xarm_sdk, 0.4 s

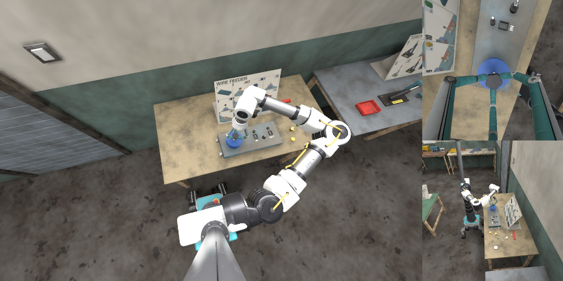R 424 -242 145, 0 0 -100, -95 30 0, 32, tips 0 -19 198, 21 13 199, -19 13 199. Base. Camera 116 -23 977, 35 -8 -93, -24 -97 0
arm.set_servo_cartesian([424.1, -242.4, 145.1, 180.0, -0.3, -107.4])
arm.set_gripper_position(156)
arm.move_thumb(0.0, -19.4, 198.2)
arm.move_index(20.9, 12.8, 198.6)
arm.move_middle(-19.5, 12.8, 198.5)
base.move(0.0, 0.0, 0.0)

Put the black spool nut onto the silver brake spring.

arm.set_servo_cartesian([422.9, -244.4, 144.8, 180.1, 0.1, -167.0])
arm.set_gripper_position(84)
arm.move_thumb(0.0, 4.8, 189.8)
arm.move_index(-20.0, -3.3, 180.7)
arm.move_middle(19.6, -7.7, 179.7)
base.move(-0.1, 0.0, 0.0)
